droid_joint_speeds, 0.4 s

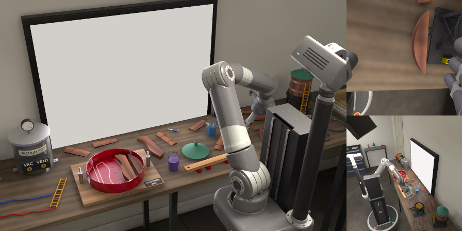R joints 76 35 -68 110 42 51 -10, -315 -467 158, -23 -30 -92, -96 -7 27, 135, tips 0 -80 176, 30 78 178, 0 78 179, -30 78 179. Torso joints 680. Base. Camera 776 955 1226, -34 -79 -51, -92 39 1

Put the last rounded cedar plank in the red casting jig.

[0.22, 0.51, 0.07, -0.45, -0.41, 0.43, 0.24, 0.11, 0.000, 0.000, 0.000, 0.000, 0.000, 0.000, 0.000, 0.000, 0.000, 0.000, 0.000, 0.000, 0.000, 0.000, 0.000, 0.000]
